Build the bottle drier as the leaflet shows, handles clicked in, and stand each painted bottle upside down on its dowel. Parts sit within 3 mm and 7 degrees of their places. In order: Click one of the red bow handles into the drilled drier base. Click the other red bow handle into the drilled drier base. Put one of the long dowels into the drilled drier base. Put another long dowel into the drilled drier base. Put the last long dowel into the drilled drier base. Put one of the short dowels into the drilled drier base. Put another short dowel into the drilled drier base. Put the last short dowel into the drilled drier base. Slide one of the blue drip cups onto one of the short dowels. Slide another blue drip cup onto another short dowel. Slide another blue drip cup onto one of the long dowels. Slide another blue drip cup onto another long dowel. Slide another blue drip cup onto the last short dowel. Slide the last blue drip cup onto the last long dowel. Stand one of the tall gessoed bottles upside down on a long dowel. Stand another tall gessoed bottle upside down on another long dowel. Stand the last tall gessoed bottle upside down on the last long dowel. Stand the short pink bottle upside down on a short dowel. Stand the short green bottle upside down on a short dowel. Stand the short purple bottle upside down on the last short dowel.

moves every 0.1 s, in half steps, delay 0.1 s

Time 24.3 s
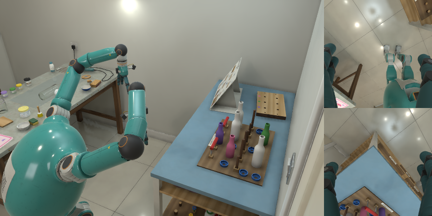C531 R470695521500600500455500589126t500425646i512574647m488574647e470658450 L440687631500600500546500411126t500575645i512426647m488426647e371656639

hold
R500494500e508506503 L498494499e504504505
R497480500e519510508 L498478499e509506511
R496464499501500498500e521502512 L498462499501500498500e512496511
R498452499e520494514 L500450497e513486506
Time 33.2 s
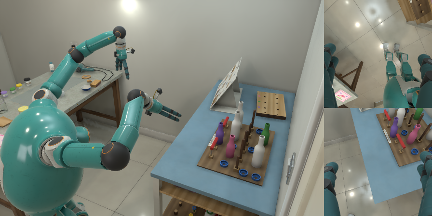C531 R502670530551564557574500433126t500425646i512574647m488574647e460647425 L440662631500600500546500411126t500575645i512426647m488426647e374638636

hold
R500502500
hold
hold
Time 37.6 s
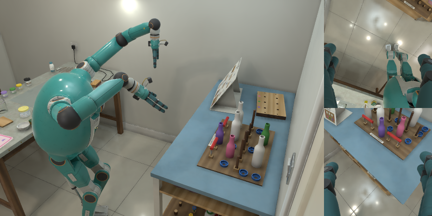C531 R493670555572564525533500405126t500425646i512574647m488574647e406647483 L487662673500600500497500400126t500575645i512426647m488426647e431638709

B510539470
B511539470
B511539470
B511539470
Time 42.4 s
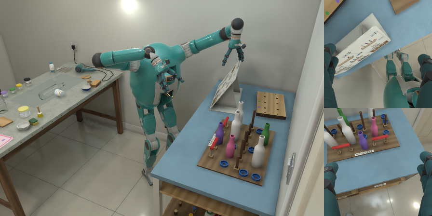C531 R515670603559564452437500422126t500425646i512574647m488574647e407647638 L612662670500600500414500449126t500575645i512426647m488426647e612638736

B504517487
B504516487
B504515488
B503514489
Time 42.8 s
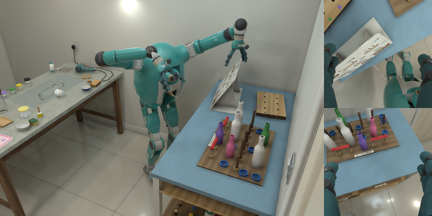C531 R516670604557564449434500425126t500425646i512574647m488574647e410647643 L616662667500600500412500453126t500575645i512426647m488426647e619638734

B503513491
B503511492
B503510492
B502509493
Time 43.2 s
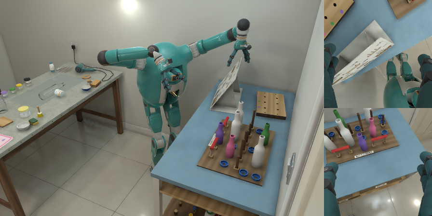C531 R517670605556564448432500427126t500425646i512574647m488574647e413647648 L620662665500600500410500456126t500575645i512426647m488426647e624638731

B502508494
B501507495
B501505496
B501504497
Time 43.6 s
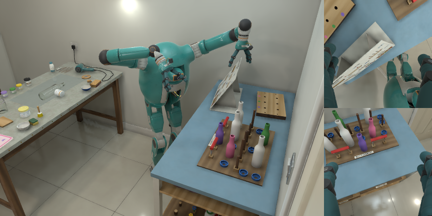C531 R518670605555564447430500428126t500425646i512574647m488574647e415647650 L621662664500600500410500457126t500575645i512426647m488426647e628638730

B501503498
hold
hold
hold
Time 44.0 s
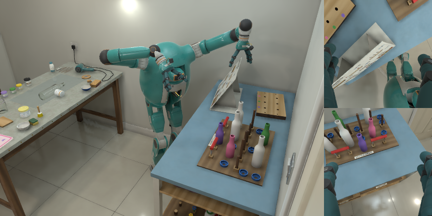C531 R519670605555564446430500429126t500425646i512574647m488574647e415647651 L622662663500600500409500458126t500575645i512426647m488426647e629638729

hold
B503497496
B510490487
B518482476
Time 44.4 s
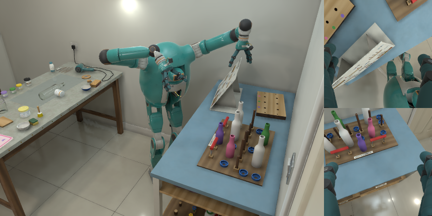C531 R517670605554564446429500429126t500425646i512574647m488574647e415647651 L621662662500600499409500458126t500575645i512426647m488426647e629638728

B525475467
B529470462
B530468461
B528470463
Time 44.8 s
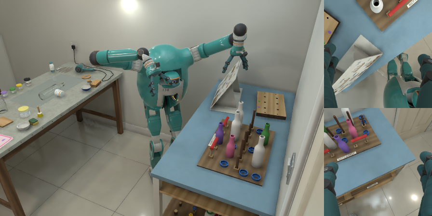C531 R496670589548564441422500437126t500425646i512574647m488574647e401647647 L606662635500600500405500468126t500575645i512426647m488426647e621638704

B524475468
B518482475
B511489485
hold
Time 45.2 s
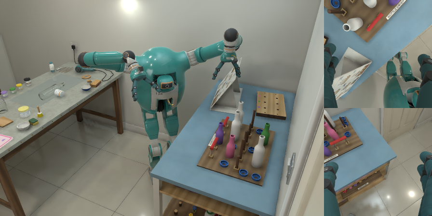C531 R476671577543564437417500444126t500425646i512574647m488574647e386647643 L589662613500600500403500477126t500575645i512426647m488426647e610638678

hold
hold
hold
hold
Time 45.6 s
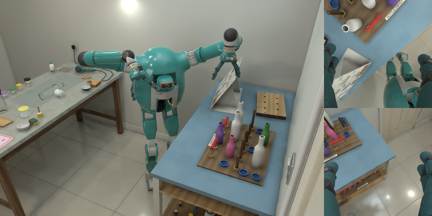C531 R476670578543564436417500444126t500425646i512574647m488574647e384647643 L590662614500600499403500477126t500575645i512426647m488426647e609638676

hold
hold
hold
L504524499e508500510
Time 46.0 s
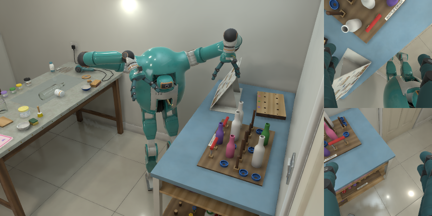C531 R476670577543564436417500444126t500425646i512574647m488574647e384647643 L589662613500600499403500477126t500575645i512426647m488426647e609638676

L507548496t500496500i500504500m500504500e516510512
L512566495t500488500i500512500m500512500e522522511
L514572495t500488500i500512500m500512500e522524509
L511566496t500490500i500511500m500511500
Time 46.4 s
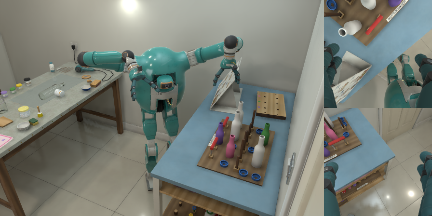C531 R476670577543564436417500444126t500425646i512574647m488574647e384647643 L591673612500600500403500477116t500567646i512434647m488434647e612640678

L507554497500498500500t500493500i500511500m500511500
L505534497498486501500t500494500i500511500m500511500
L504526499498470501500t500495500i500511500m500511500
L504524499497454503500t500494500i500511500m500511500
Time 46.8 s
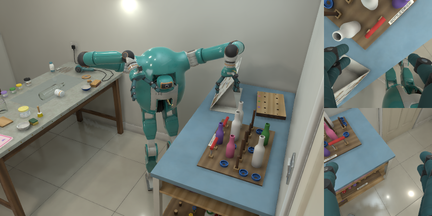C531 R476670577543564436417500444126t500425646i512574647m488574647e384647643 L592683612500600499404500472095t500558646i512446647m488446647e616644680

L505524497497444503500t500493500i500511500m500511500
L505522497497438503500t500492500i500511500m500511500
L504520499497434505500t500491500i500512500m500512500
L506518499497434505500t500491500i500512500m500512500e508498516
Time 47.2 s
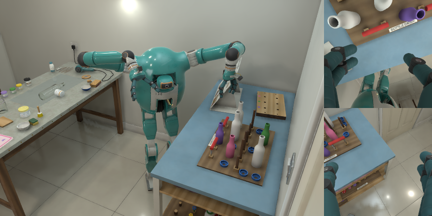C531 R476670577543564436417500444126t500425646i512574647m488574647e384647643 L593688611499600497422497437075t500551646i512459647m488459647e618646682

L504516499497434505500t500491500i500511500m500511500
L502514499496434507500t500491500i500506500m500506500
L504514499498434508500t500489500i500504500m500504500
L504512499498436508500t500488500
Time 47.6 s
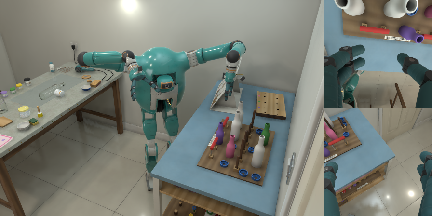C531 R476670577543564436417500444126t500425646i512574647m488574647e384647643 L594692611496600492469491405050t500539646i512471647m488471647e620646685

L504512499498436510500t500493498i500507498m500507498
L504514499500434510500t500497500i500501500m500501500
L504514499500434510500t500498500i500499500m500499500
L504514499500434510500e505496514
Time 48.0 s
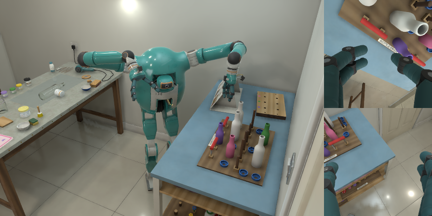C531 R476670577543564436417500444126t500425646i512574647m488574647e384647643 L595695610494599488519490402038t500530645i512475646m488475646e621647687

L504516499500434510500e505494515
L504518499499436512500
R500500500 L504520499499436512500
L502524499501442513500
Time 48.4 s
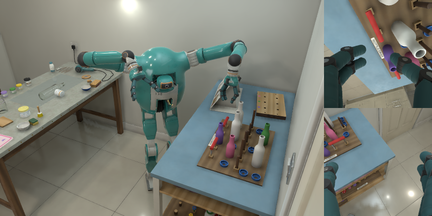C531 R476670577543564436417500444126t500425646i512574647m488574647e384647643 L596699610492598484564493423038t500528646i512473647m488473647e622647690

L502522499502448511500
L502520500502458509500
L500522502501470506500
L500536500499484504500
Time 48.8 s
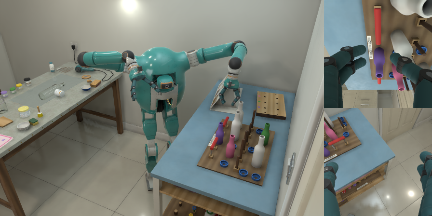C531 R476670577543564436417500444126t500425646i512574647m488574647e384647643 L597703610491598482587499451038t500528646i512473647m488473647e624648691

L500552500
L500564500
L500568500
L500556502
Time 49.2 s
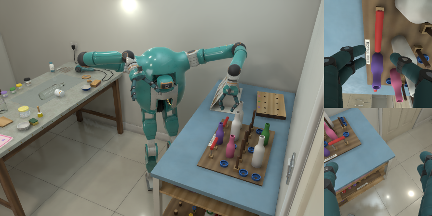C531 R476670577543564436417500444126t500425646i512574647m488574647e384647643 L596715610491598481589500455038t500528646i512473647m488473647e625652691

L500538502e501508496
L500520500e499500498
L500510500
hold
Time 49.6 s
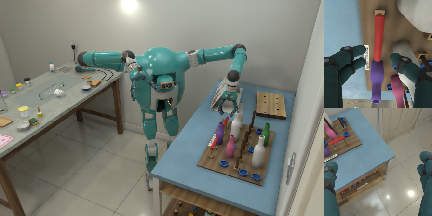C531 R476670577543564436417500444126t500425646i512574647m488574647e384647643 L596723610491598481589500455038t500528646i512473647m488473647e625654690

hold
hold
hold
L500516498
L499534496502500500500
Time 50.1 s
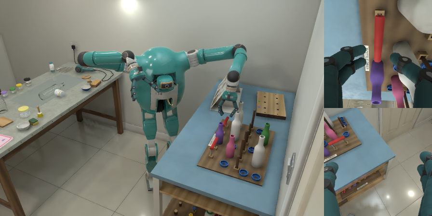C531 R476670577543564436417500444126t500425646i512574647m488574647e384647643 L596723610491598481589500455038t500528646i512473647m488473647e625654690

L499542498
L500540500
L500534500
L500524500
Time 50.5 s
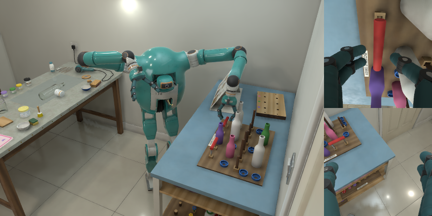C531 R476670577543564436417500444126t500425646i512574647m488574647e384647643 L596730609490598482589501455038t500528646i512473647m488473647e625657688

L500512500
hold
hold
Lt500495500i500505500m500505500
hold
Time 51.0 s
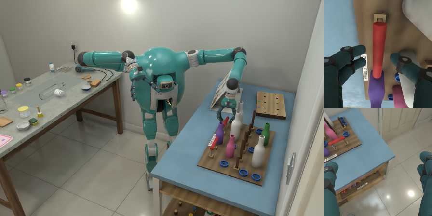C531 R476670577543564436417500444126t500425646i512574647m488574647e384647643 L596735609490598482589500455038t500528646i512473647m488473647e625658688

Lt500494500i500505500m500505500
Lt500494500i500505500m500505500
Lt500495500i500505500m500505500
Lt500495500i500505500m500505500
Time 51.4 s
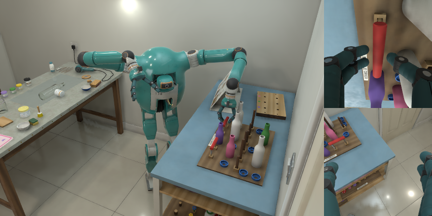C531 R476670577543564436417500444126t500425646i512574647m488574647e384647643 L596735609490598482589500455028t500523646i512478647m488478647e626658688

Lt500495500i500505500m500505500
Lt500495500i500505500m500505500
Lt500495500i500505500m500505500
Lt500499500i500501500m500505500
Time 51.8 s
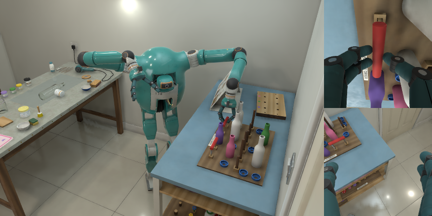C531 R476670577543564436417500444126t500425646i512574647m488574647e384647643 L596735609490598482589500455015t500516646i512484647m488484647e626658688

Lt500493497i500505498m500505498
Lt500481491i500514494m500513494
Lt500471483i500522489m500521489
Lt500469482i500524489m500523489
hold
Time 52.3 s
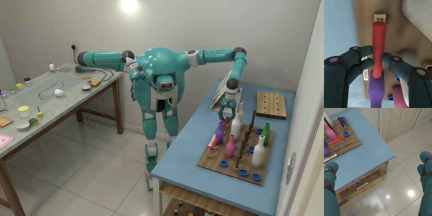C531 R476670577543564436417500444126t500425646i512574647m488574647e384647643 L596735609490598482589500455011t500514645i512485646m488487646e626658688

Lt500471483i500524489
hold
hold
L502482500
L500462500
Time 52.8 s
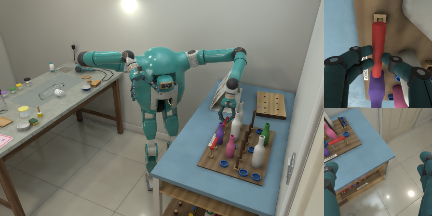C531 R476670577543564436417500444126t500425646i512574647m488574647e384647643 L596735609490598482589501455010t500513645i512485646m488487646e626658688

L500452500
L500448500
L500432498
L500416498e492468506
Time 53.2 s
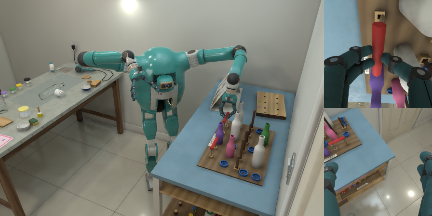C531 R476670577543564436417500444126t500425646i512574647m488574647e384647643 L596725609490598482589500455009t500513645i512485646m488488646e625655689

L500402498e490462508
L500396500500498500500
L506394501502490500500
L516398502504480501500
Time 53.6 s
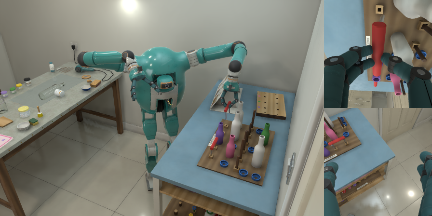C531 R476670577543564436417500444126t500425646i512574647m488574647e384647643 L597707609490598482589500455009t500513645i512485646m488488646e624648691

L534414506502474500500
L554430515502470500500i500525488
L576452524502468500500
L591472532502466500500
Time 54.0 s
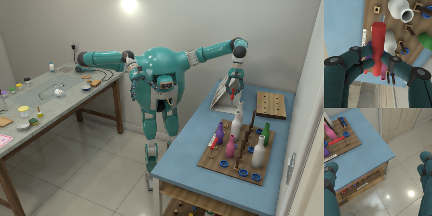C531 R476670577543564436417500444126t500425646i512574647m488574647e384647643 L602687610492598482595502470009t500513645i512485646m488488646e622643693

L597492540501466502500
L599506544501468502500
L596516547502470500500
L591520550500472500500
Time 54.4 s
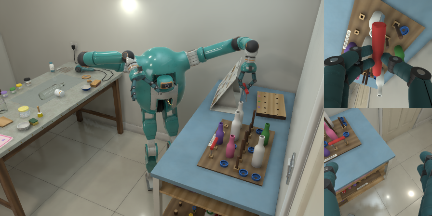C531 R476670577543564436417500444126t500425646i512574647m488574647e384647643 L625682620496598481600504498009t500513645i512485646m488488646e626645702

L588526554500474500500
L587528558502474500500
L582530561502474500500
L579530564500474500500
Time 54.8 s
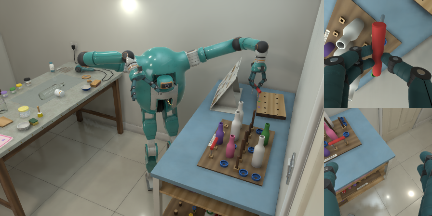C531 R476670577543564436417500444126t500425646i512574647m488574647e384647643 L644688632499598482598505519009t500513645i512485646m488488646e630649713

L576530567500476500500
L574530571502476500500
L568530576502476500500
L566530577500476500500
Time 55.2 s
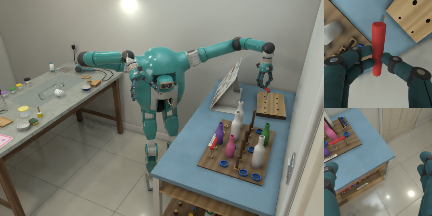C531 R476670577543564436417500444126t500425646i512574647m488574647e384647643 L661694647502598482593505537009t500513645i512485646m488488646e631652724

L563530581500476498500
L561530582502476499500
L558530584502476500500
L556530585502474500500e494516544
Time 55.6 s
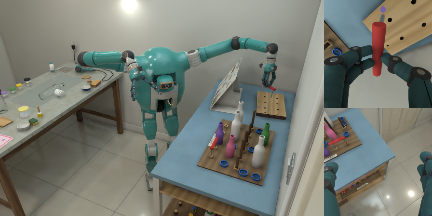C531 R476670577543564436417500444126t500425646i512574647m488574647e384647643 L675701664505598483584505553009t500513645i512485646m488488646e631654734

L553528587500474498500
L551528588500476498500
L550530592502476499500
L549530590500474498500
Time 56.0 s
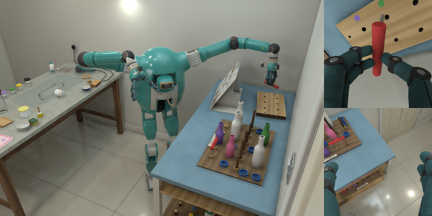C531 R476670577543564436417500444126t500425646i512574647m488574647e384647643 L687708684508599485573504569009t500513645i512485646m488488646e629657744

L547530589500472498500
L546532591500472498500e494512525
L542532590501470496500
L539532587499468496500
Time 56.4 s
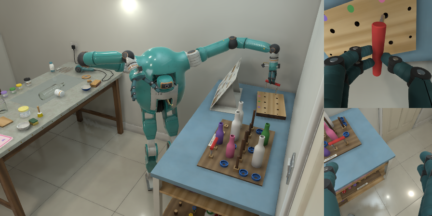C531 R476670577543564436417500444126t500425646i512574647m488574647e384647643 L698715704512599488557504582009t500513645i512485646m488488646e628659750

L532530573499470498500t500472484i500526487
L522526553499474498500
L513520530500480498500
L505512514500486498500
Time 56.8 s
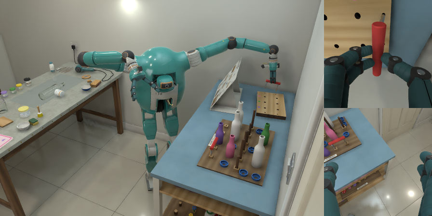C531 R476670577543564436417500444126t500425646i512574647m488574647e384647643 L704721719516598489539504592009t500513645i512485646m488488646e626660753

L503506505500492498500
L501502502500496500500
L500500500
hold
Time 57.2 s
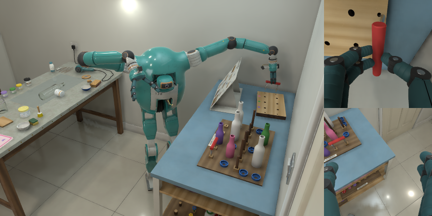C531 R476670577543564436417500444126t500425646i512574647m488574647e384647643 L706724722517598491530503595009t500513645i512485646m488488646e626660753

hold
L498504501496500499500
L496510501493500496500
L496510501493500496500
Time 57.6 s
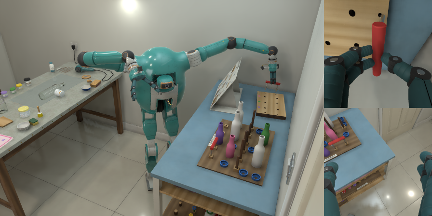C531 R476670577543564436417500444126t500425646i512574647m488574647e384647643 L706725722518598489530505595009t500513645i512485646m488488646e626660754

L498508501493500496500
L498506500492502498500
L498508500492502498500
L498512500493500496500e494514517
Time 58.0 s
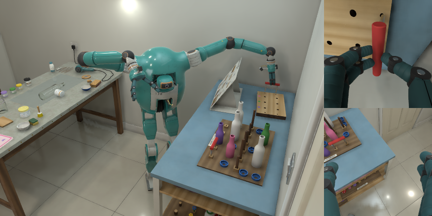C531 R476670577543564436417500444126t500425646i512574647m488574647e384647643 L705726722520597484531509595009t500513645i512485646m488488646e624661758

L498518501
L498520501498500500500
L500518500
L500512502
